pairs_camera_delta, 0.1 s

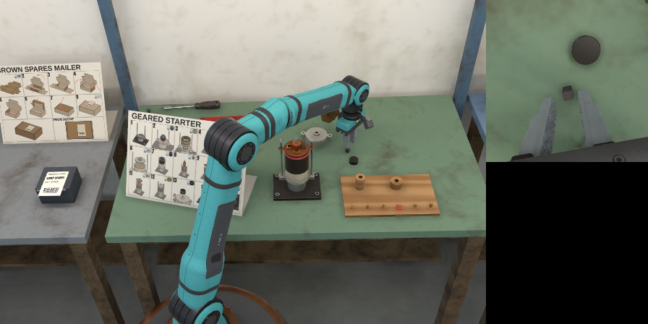R 379 -72 2004, 7 73 68, -67 54 -51, 26. Base. Camera 1391, -7 -73 -68

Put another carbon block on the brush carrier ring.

position x=+1 y=+13 z=+12 rotation rx=+0.0 ry=-0.1 rz=-0.1 | base forward=+0 left=+0 turn_left=+0.0
